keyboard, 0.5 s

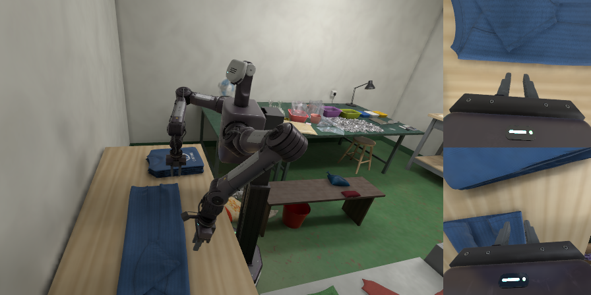R -195 766 1086, -1 100 0, 98 1 19, 30. L -31 765 616, -25 97 -5, -18 0 98, 26. Base. Camera 852, 4 46 89, 100 -9 0

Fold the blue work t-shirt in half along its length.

R> a5 f2 L> a5 f1 B 3 1 0.0
